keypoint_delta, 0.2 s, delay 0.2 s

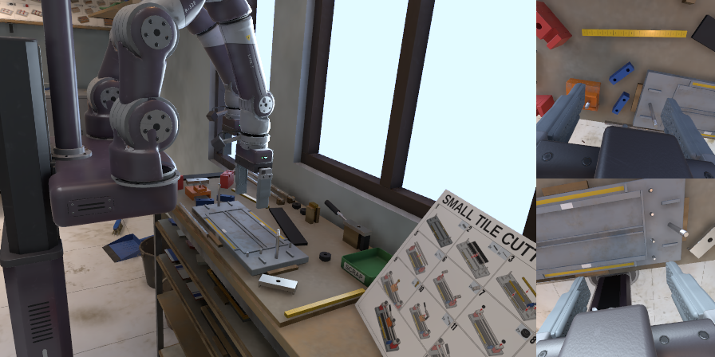R -20 334 902, 0 100 0, 53 0 -85, 94. L -91 326 1248, 0 100 0, 50 0 -87, 94. Base. Camera 497, 2 30 95, 100 -6 0

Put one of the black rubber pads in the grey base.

R525523568471500472533499527 L456514567499499499502500501 B500500500
